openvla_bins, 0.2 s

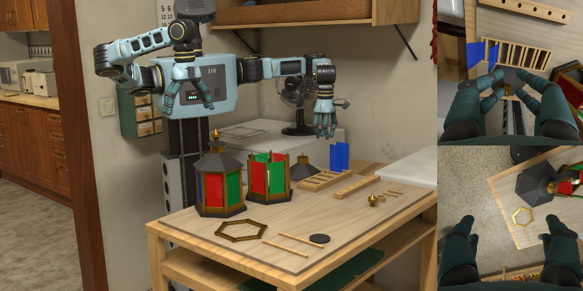R -89 -112 1497, 5 97 24, 91 -15 39, 112, tips 19 -66 131, 19 66 131, -19 66 131, -19 -66 131. L 392 -42 1879, 3 97 22, -58 20 -79, 19, tips 19 18 131, 19 -17 131, -19 -17 131, -19 17 131. Base. Camera 616, -6 -97 -24

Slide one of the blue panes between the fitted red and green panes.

128 128 128 128 128 128 255 128 128 128 128 128 128 128 128 128 128 128 128 144 135 135 127 143 132 44 128 128 128 128 128 128 128 128 128 128 128 128 128 128 128
